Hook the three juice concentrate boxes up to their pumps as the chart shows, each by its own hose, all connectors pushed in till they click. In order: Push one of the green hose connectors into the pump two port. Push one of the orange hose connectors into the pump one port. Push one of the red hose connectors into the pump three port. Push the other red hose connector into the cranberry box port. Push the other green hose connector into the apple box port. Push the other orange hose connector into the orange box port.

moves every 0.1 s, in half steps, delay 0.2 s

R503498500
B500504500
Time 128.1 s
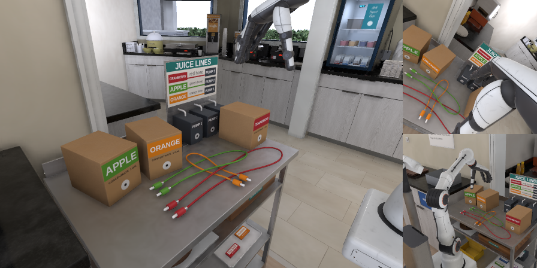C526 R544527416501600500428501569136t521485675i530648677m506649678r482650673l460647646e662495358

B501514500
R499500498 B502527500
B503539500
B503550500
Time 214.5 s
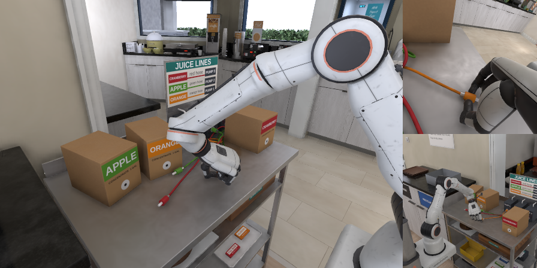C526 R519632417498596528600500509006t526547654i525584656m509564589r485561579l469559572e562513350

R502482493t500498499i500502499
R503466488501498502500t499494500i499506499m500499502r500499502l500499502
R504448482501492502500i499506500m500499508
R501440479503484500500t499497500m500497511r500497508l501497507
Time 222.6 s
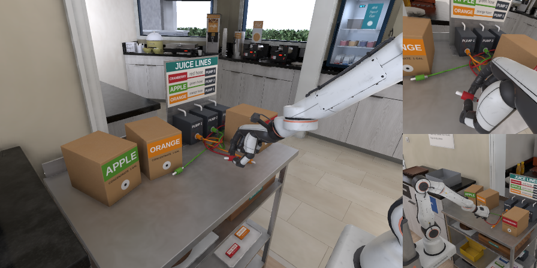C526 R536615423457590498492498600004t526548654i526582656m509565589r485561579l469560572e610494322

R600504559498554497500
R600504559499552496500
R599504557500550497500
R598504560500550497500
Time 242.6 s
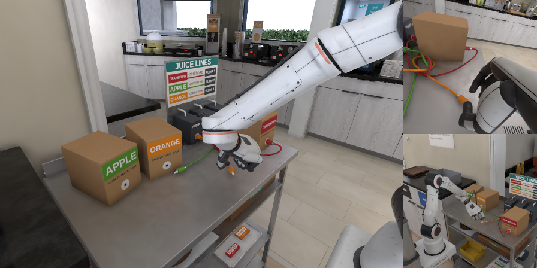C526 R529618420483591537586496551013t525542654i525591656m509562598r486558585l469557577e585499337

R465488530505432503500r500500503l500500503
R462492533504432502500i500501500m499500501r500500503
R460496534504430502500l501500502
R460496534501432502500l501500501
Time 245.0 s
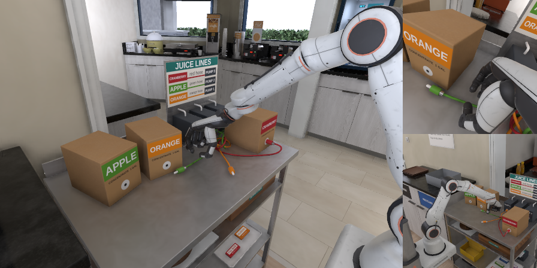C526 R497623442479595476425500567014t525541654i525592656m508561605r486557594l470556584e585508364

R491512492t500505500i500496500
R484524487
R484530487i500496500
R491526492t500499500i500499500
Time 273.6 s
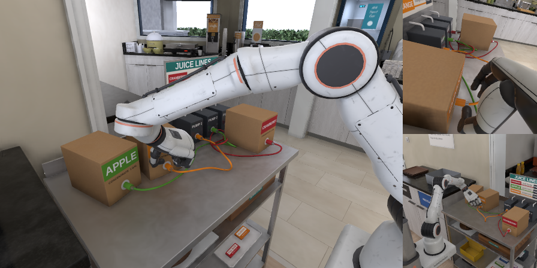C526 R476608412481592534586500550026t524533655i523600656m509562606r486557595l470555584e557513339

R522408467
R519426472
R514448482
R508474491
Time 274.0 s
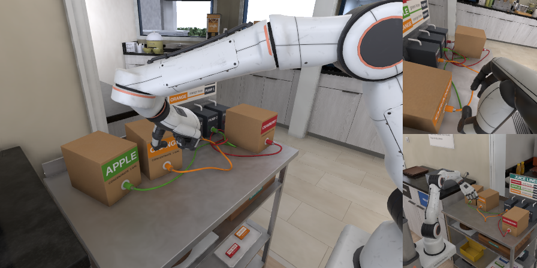C526 R480590405480592534586500551026t524533655i523599656m509562606r486557594l470555584e563508336

hold
hold
hold
R503498500
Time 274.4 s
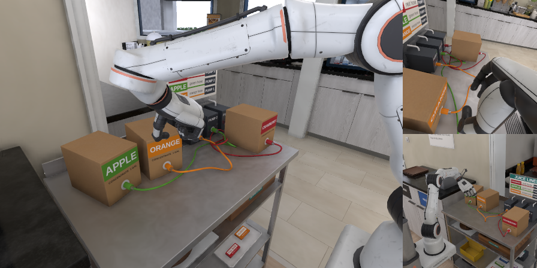C526 R482583403481592534586500550026t524533655i523599656m509562606r486557594l470555584e566506334

hold
hold
hold
hold
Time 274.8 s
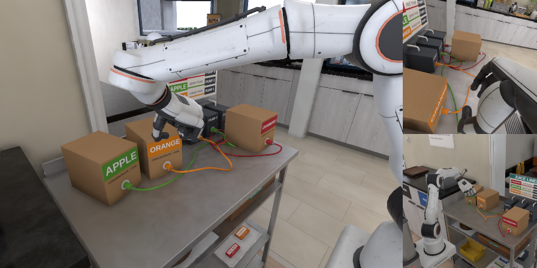C526 R481583403481592534586499550026t524533655i523599656m509562606r486557594l470555584e566506335

hold
hold
hold
hold
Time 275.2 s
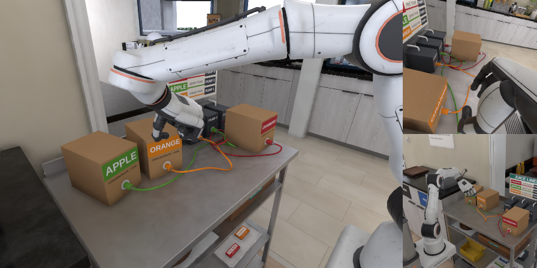C526 R481583403481592534586499550026t524533655i523599656m509562606r486557594l470555584e566506335

done
